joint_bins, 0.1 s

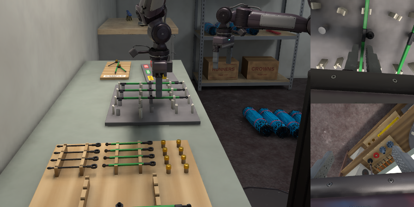R joints -17 5 -15 114 1 -97 14, 352 -148 81, 0 0 -100, 0 100 0, 110. L joints 54 63 -90 105 -61 -23 -14, 364 289 55, 0 0 -100, 65 -76 0, 14. Torso joints 818. Base. Camera -298 1130 412, 59 -73 -35, -78 -63 0

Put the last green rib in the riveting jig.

128 128 128 128 128 128 128 255 129 134 130 134 125 130 129 41 128 128 128 128
